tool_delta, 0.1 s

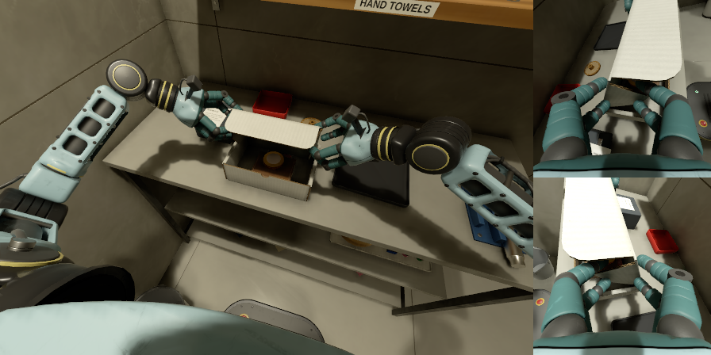R 116 349 353, -63 53 57, 48 -31 82, 35, tips 19 -25 131, 19 26 131, -19 25 131, -19 -25 131. L -84 349 419, 85 53 8, -10 30 -95, 35, tips 19 25 131, 19 -26 131, -19 -25 131, -19 25 132. Base. Head 16 54. Camera 504, 0 81 59, 100 0 0

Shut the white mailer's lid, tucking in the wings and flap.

R480476505497500486498t500500500i500498499m500500500r500499500 L480524505504499515499t500500500i500502500m500500500r500500499 B500500500
